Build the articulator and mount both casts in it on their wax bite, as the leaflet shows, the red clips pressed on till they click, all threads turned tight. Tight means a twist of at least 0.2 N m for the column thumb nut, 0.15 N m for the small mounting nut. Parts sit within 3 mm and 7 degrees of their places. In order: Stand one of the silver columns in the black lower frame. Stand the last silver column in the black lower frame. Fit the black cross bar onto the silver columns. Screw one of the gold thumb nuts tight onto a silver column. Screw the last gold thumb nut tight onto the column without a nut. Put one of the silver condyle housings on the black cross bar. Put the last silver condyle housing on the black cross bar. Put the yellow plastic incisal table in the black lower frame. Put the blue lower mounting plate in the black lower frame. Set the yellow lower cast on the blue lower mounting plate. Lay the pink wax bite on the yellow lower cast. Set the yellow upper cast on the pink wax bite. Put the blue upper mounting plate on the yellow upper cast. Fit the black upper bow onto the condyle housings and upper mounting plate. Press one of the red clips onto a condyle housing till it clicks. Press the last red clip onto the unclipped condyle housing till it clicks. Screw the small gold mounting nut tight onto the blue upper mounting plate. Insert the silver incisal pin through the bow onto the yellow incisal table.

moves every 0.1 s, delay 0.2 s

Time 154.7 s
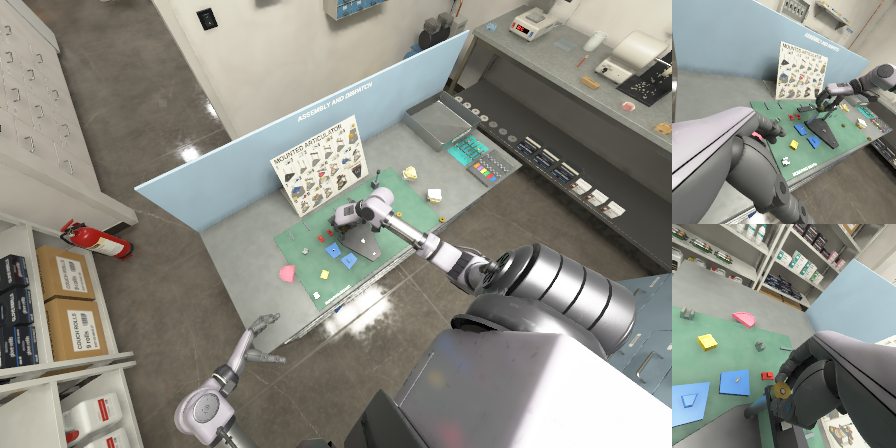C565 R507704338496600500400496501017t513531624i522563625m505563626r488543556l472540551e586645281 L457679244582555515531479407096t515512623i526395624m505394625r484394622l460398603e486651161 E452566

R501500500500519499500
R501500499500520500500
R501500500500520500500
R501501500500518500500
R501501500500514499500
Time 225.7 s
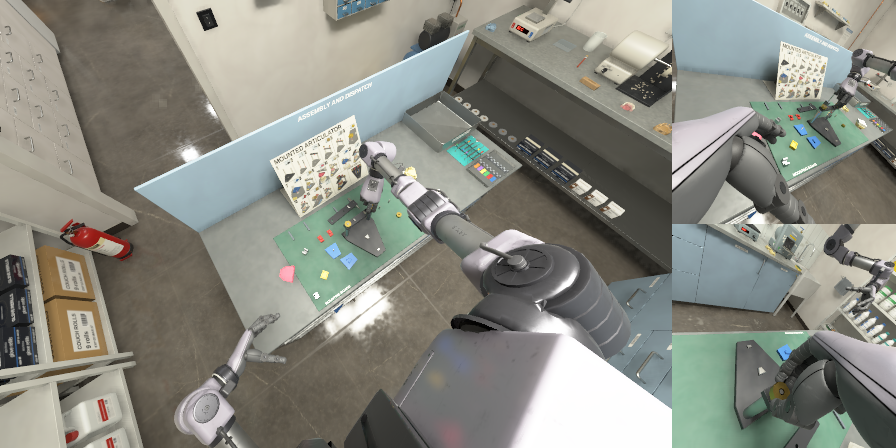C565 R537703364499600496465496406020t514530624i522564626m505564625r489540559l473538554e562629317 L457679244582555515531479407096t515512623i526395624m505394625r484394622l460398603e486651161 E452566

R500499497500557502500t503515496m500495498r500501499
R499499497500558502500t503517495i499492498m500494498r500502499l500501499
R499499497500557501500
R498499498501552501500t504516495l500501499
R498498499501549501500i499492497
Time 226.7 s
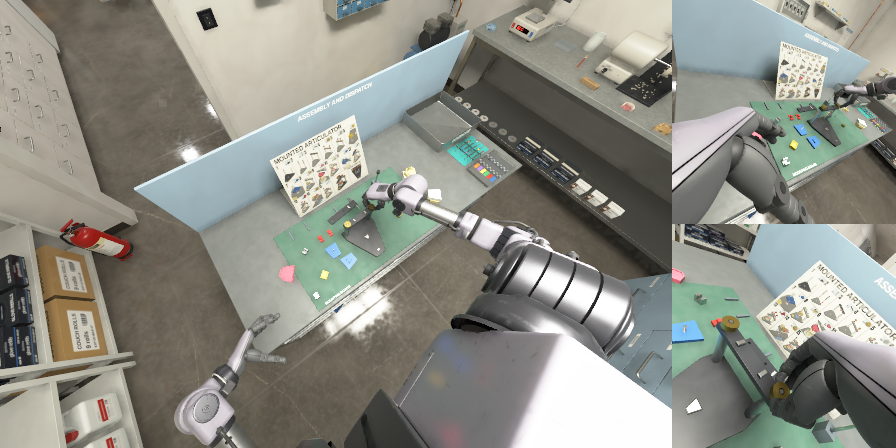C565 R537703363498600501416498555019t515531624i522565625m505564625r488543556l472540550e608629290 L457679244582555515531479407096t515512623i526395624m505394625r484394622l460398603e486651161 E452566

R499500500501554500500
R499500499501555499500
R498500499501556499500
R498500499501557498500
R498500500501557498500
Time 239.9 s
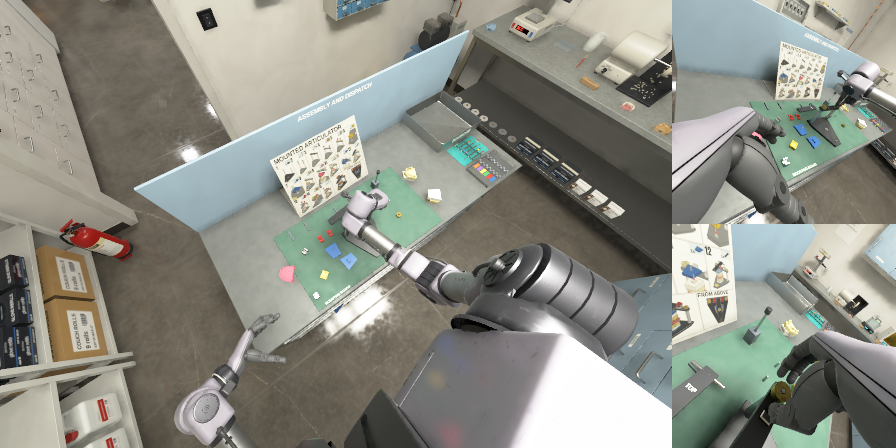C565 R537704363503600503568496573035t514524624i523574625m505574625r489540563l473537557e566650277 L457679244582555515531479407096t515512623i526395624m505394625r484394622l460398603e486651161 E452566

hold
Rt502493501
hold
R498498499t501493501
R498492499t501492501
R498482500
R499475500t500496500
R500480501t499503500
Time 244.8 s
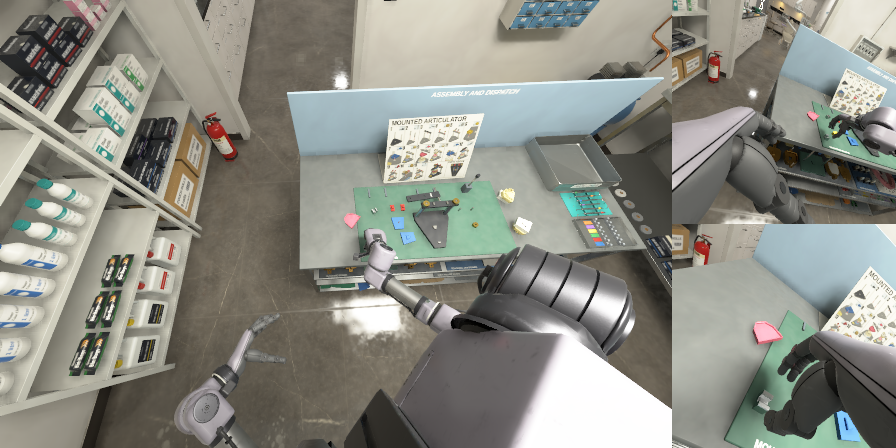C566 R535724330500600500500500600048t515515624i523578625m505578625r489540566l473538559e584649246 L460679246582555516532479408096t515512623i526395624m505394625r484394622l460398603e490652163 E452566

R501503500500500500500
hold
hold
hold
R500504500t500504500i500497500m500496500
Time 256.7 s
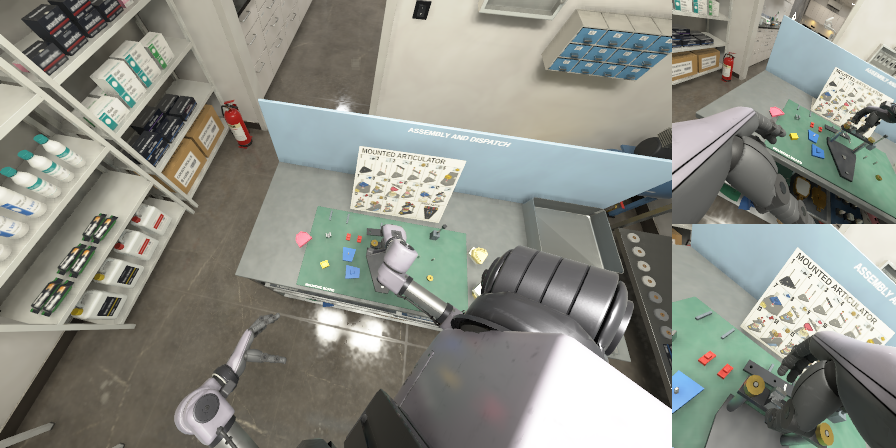C566 R549697319499600501513499599046t515517624i523577625m505578625r489540566l473538559e600641232 L463678239582555516532479408096t515512623i526395624m505394625r484394622l460398603e493650157 E452566

R454492518499465500500
R452495520500461500500
R451499519500458500500
R451503519500456500500
R454509519500456500500
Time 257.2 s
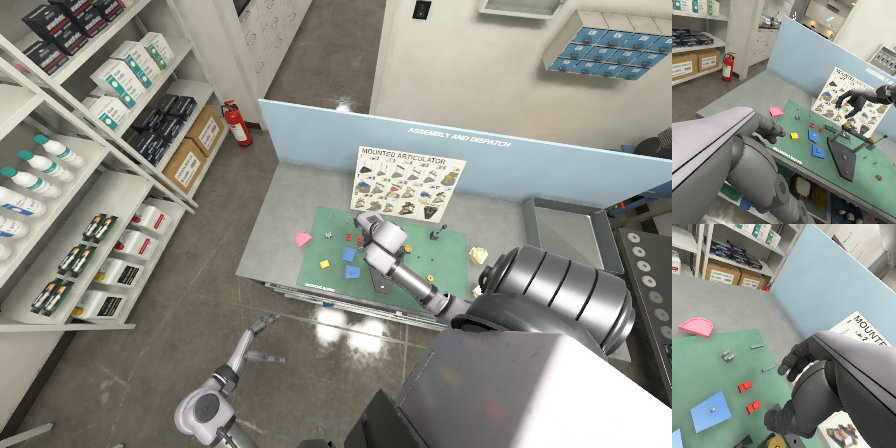C566 R529693327500600500464500593048t515516624i523578625m505578625r489540566l473538559e593646243 L463678239582555516532479408096t515512623i526395624m505394625r484394622l460398603e493650157 E452566

R456515518500455501500
R460525516499456501500
R465534514499457501500
R473542511500461500500
R481545508500465500500
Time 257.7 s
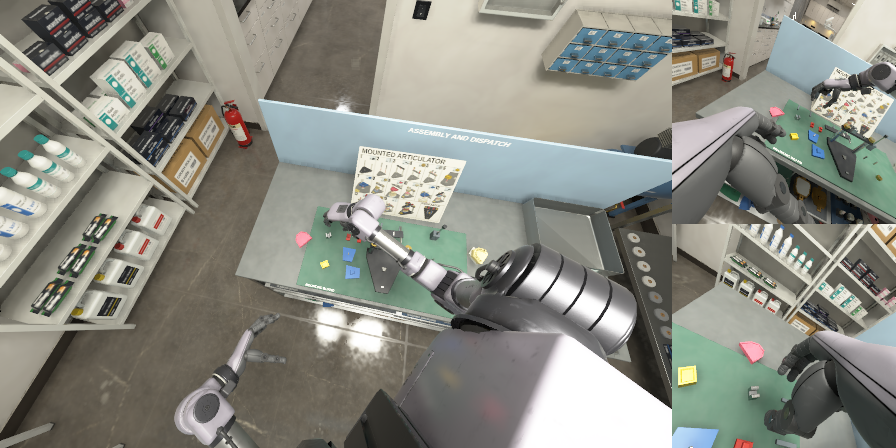C566 R504701337500600500406500533048t515516624i523578625m505578625r489540566l473538559e581649267 L463678239582555516532479408096t515512623i526395624m505394625r484394622l460398603e494650157 E452566

R489543503499472501500
R494535502500480501500
R499526501500488500500
R499519500500493500500
R500512500
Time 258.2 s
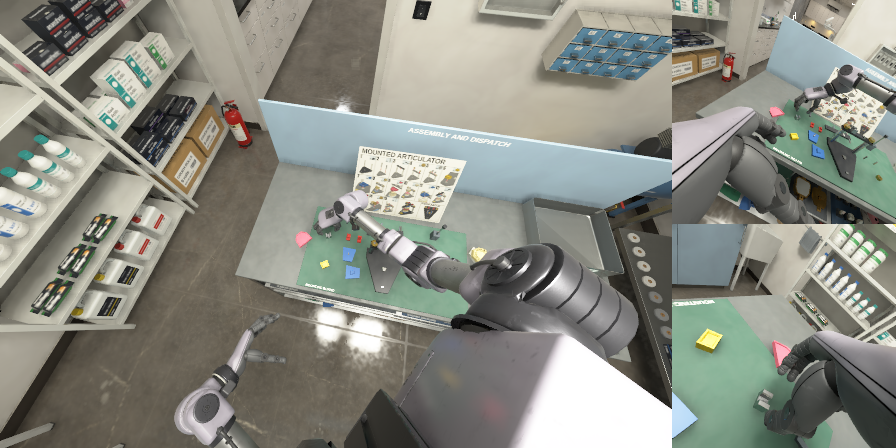C566 R497720340500600500401500485048t515516624i523578625m505578625r489540566l473538559e564647283 L463678239582555516532479408096t515512623i526395624m505394625r484394622l460398603e494650157 E452566

R500506500
R501503500
hold
hold
R500500500500499500500
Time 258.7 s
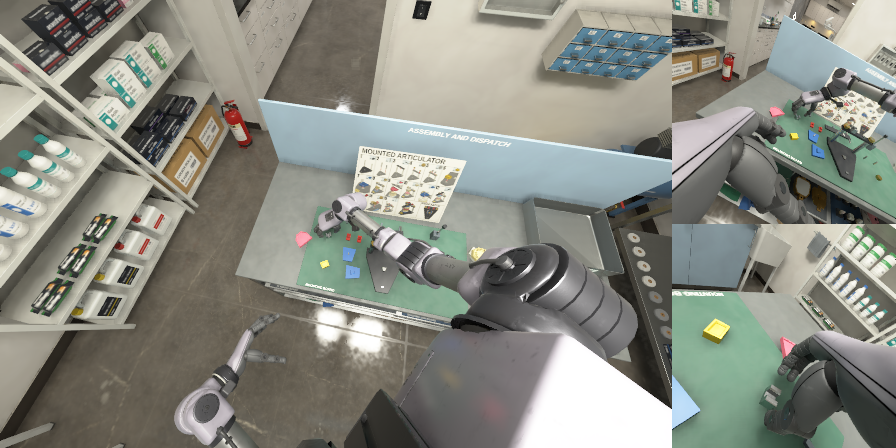C566 R497726340500600500402500479048t515516624i523578625m505578625r489540566l473538559e560646286 L463678239582555516532479408096t515512623i526395624m505394625r484394622l460398603e493650157 E452566

hold
hold
R500505500t500503500i500499500m500498500
R500509500t500507500i500495500m500494500
R500511500t500510500i499492500m500491500
R500509500t500511500i499489500m500489500
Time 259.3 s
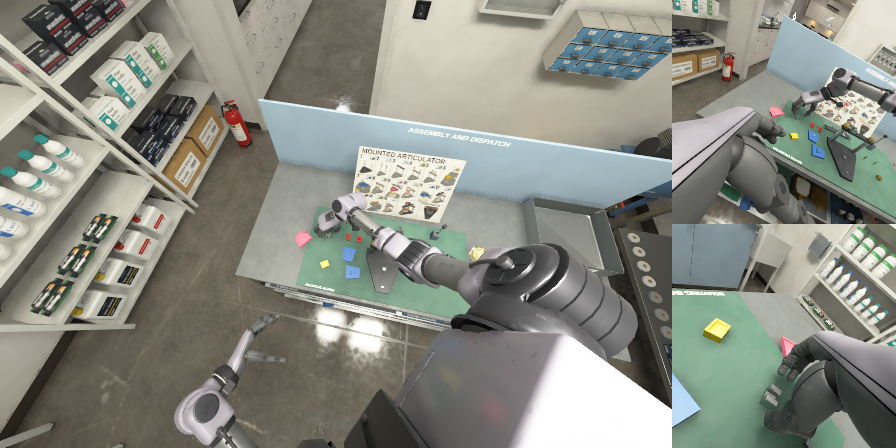C566 R497727340500600500402500478047t515516624i523578625m505578625r489540566l473538559e559646286 L463678239582555516532479408096t515512623i526395624m505394625r484394622l460398603e493650157 E452566

R500508499t500510500i499489500m500489500
R500506499t500503499i500498500m500498499
Rt501514496i499493498m500493497r500500498l500500499
R500502500t503526490i499488496m500488494r500500497l500500497
Rt504532486i499484494m500483493
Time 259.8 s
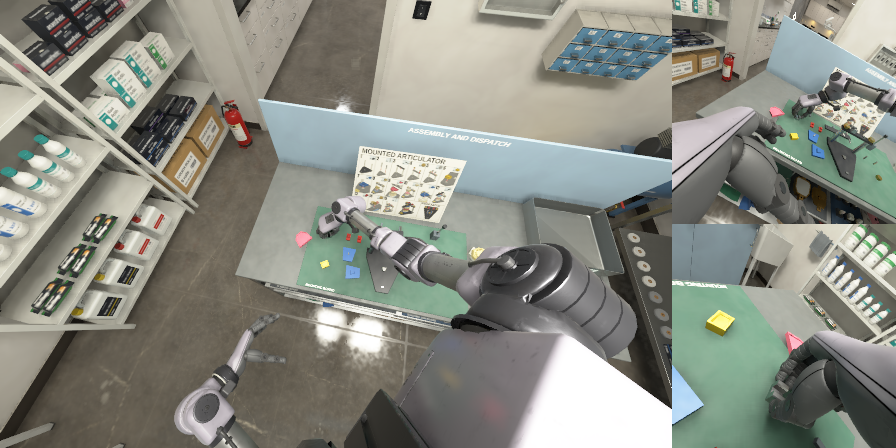C566 R497731339500600500402500478022t515529625i522566625m505565626r489540566l473538559e556645287 L463678239582555516532479408096t515512623i526395624m505394625r484394622l460398603e493650157 E452566

Ri499484495r500500497
Rr500500497l500500498
Rl500500498
Rr500500497l500500498
Rt503526489i499485495m500486494l500501498
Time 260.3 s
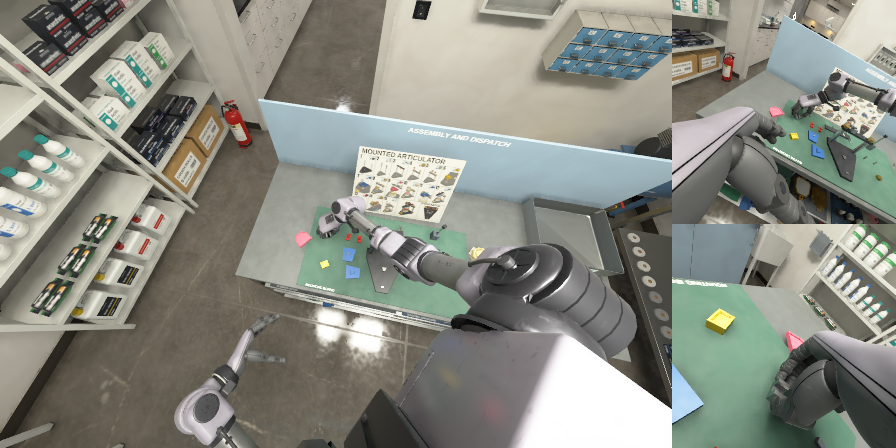C566 R497732339500600500402500478018t515532623i522565625m505564624r489540562l473538556e556645288 L463678239582555516532479408096t515512623i526395624m505394625r484394622l460398603e493650157 E452566

Rt503528488i499484495m500485494r500501497l500501498
Rt503528489i499485495l500501498
R500499500t502521493i499488497m500488496r500501498l500501498
R500494500500501500500r500501498
R500488500500502500500t503519494i499490497m500489496l500501499
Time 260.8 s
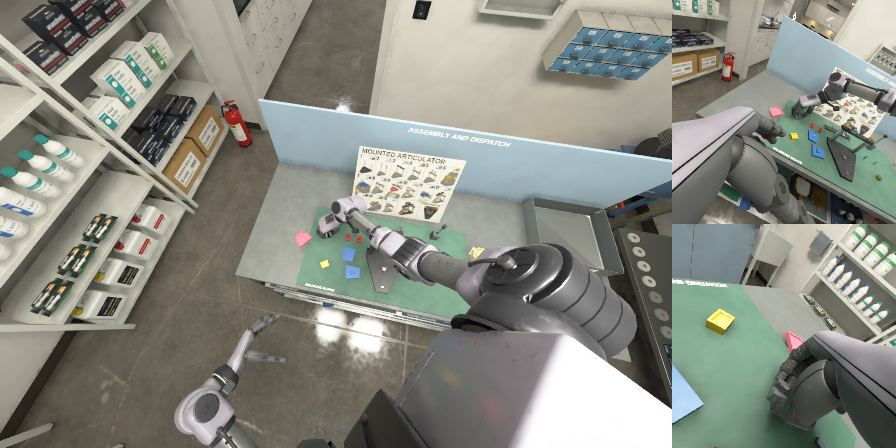C566 R497732339500600500402500478018t515532623i522565625m505565625r488541557l473539552e556645288 L463678239582555516532479408096t515512623i526395624m505394625r484394622l460398603e493650157 E452566

R501478500500506500500t502517494i499492497m500491496r500501499
R503470499500511500500t502516495m500492497
R506460498500517500500t502515495i499493498r500501500
R510454497500523500500t503521493i499490497m500490496
R517451495500528500500t503526490i499487496m500487495
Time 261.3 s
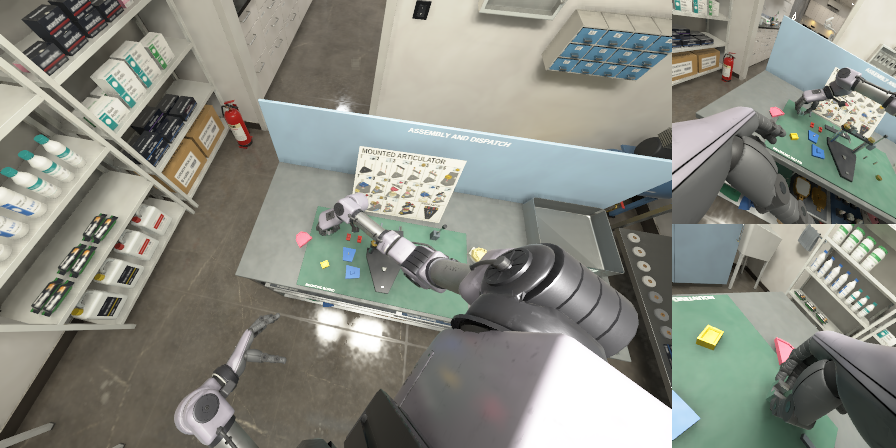C566 R497721339500600500401500490019t515531624i522565625m505564625r488542556l472540551e563647283 L463678239582555516532479408096t515512623i526395624m505394625r484394622l460398603e493650157 E452566

R524452491500532500500t504529488i499485495m500485494
R532457488500536500500
R538464486500538500500t504530488i499484495
R545473484500539500500t504529488
R549482483500539500500t503528489i499485495
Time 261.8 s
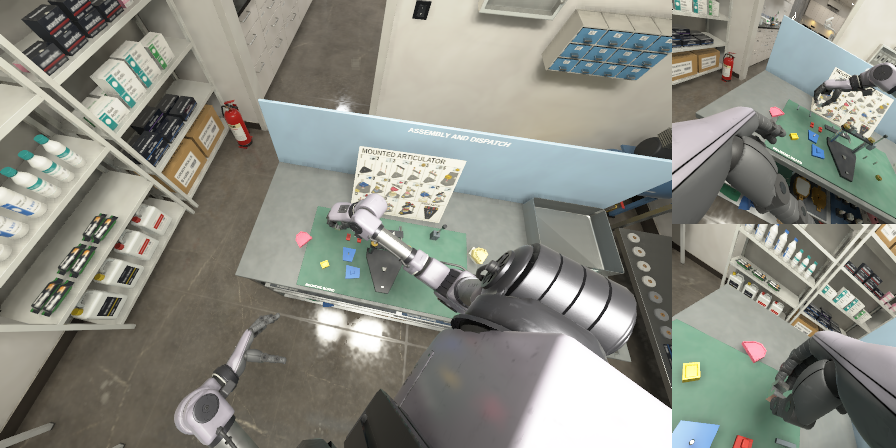C566 R509697335500600500410500543018t515532624i522565625m505564625r488543556l472540551e583648268 L463678239582555516532479408096t515512623i526395624m505394625r484394622l460398603e493650157 E452566

R553490482500540500500t503526490i499486495m500486494
R552496482500538500500t503524491i499487496m500487495
R553500481500537499500t503522492i499488496m500488495
R554502481500537499500t503521493i499489497
R553504482500533499500t503520493m500489496
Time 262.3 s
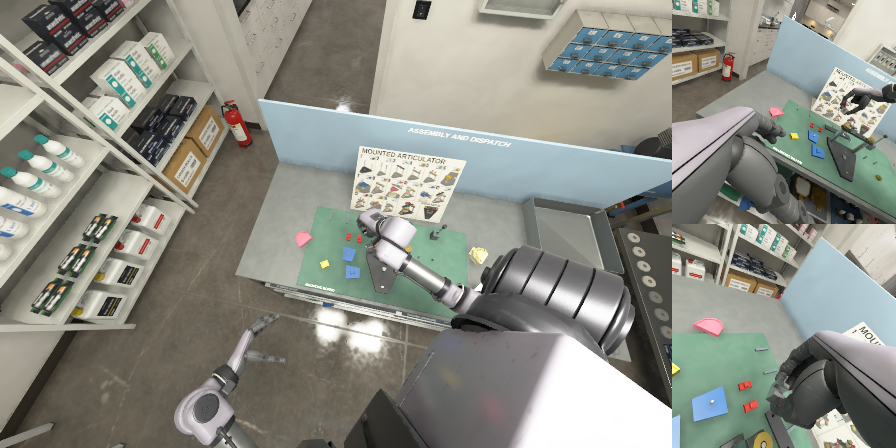C566 R535690326499600500458500591018t514531624i522564625m505564625r488543556l472540551e602643248 L463678239582555516532479408096t515512623i526395624m505394625r484394622l460398603e493650157 E452566

R552506482500530499500
R546510484500523499500i499490497
R538512487500518499500t502519494
R524514492500512499500t502516495i499491497m500491496
R513514495500507499500t502513496i499492497m500492497
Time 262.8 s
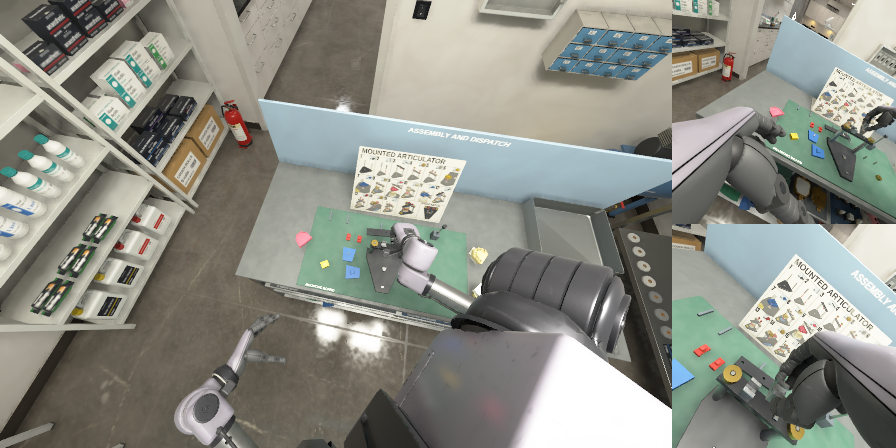C566 R560693317499600500508500600019t515531624i522565625m505564625r488543556l472540551e616632237 L463678239582555516532479408096t515512623i526395624m505394625r484394622l460398603e493650157 E452566

R505512497500503500500i499493498m500493497
R502507499500501500500t502515496
Rt502518495i499491498m500491497
Rt502519494i499490497
hold
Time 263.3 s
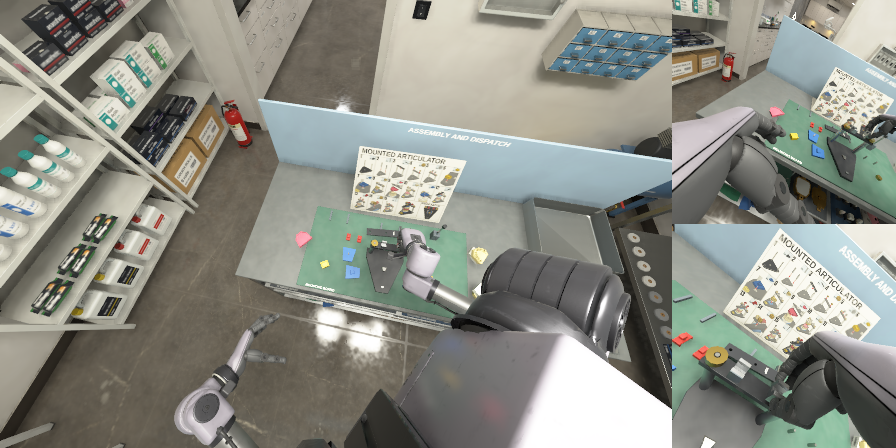C566 R565699315500600500518500598019t515530624i522565625m505564625r488543556l472540551e618630235 L463678239582555516532479408096t515512623i526395624m505394625r484394622l460398603e493650157 E452566

Rt502517494i499491497
Rt501516495i499492497m500492496
R500501501501499499500m500492497
R500503501501498498500
R499504501t502517495i499491498m500491497
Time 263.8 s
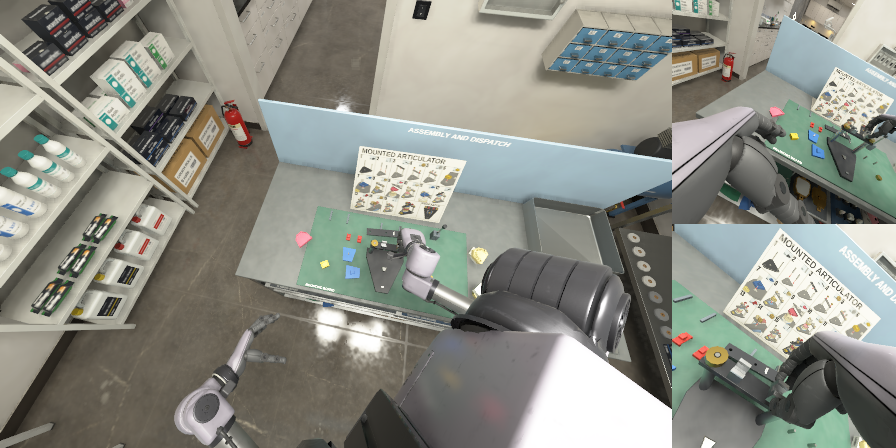C566 R565698315500600500518500598019t515531624i522564625m505564625r488543556l472540551e618630235 L463678239582555516532479408096t515512623i526395624m505394625r484394622l460398603e493650157 E452566

R500504500t502518494
R500504500
R500504500i499491497
R500503500t502517495
R500503500
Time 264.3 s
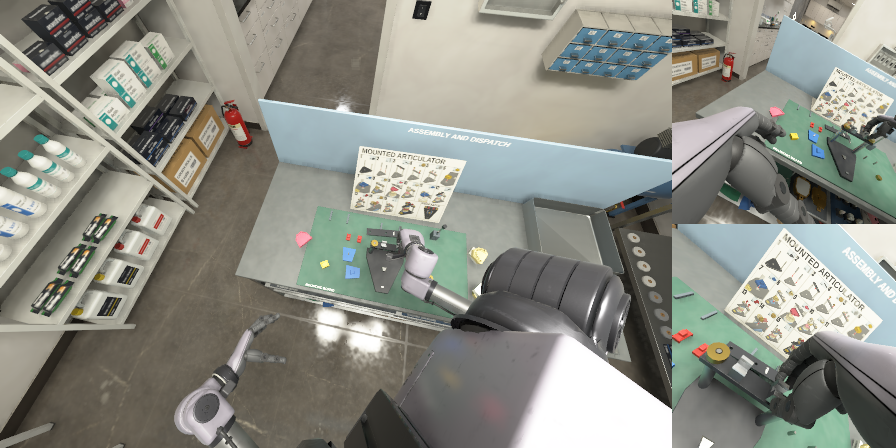C566 R565701315502600501516499599019t515531624i522565625m505564625r488543556l472540551e616631234 L463678239582555516532479408096t515512623i526395624m505394625r484394622l460398603e493650157 E452566

Rt502516495i499492497
hold
R500501500
hold
Rt502518495i499491498
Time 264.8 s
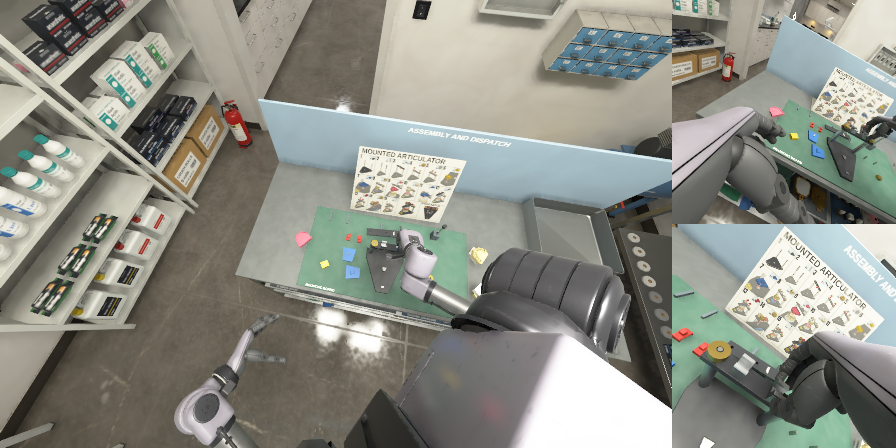C566 R565702315502600501516499599019t515530624i522564625m505564625r488543556l472540551e616631234 L463678239582555516532479408096t515512623i526395624m505394625r484394622l460398603e493650157 E452566

R500500500
Rt502514496i500493498m500493497
Rt501505499i500498499m500498499
Rt500499500i500500499m500501500
Ri500501500
Rt500499500m500501500
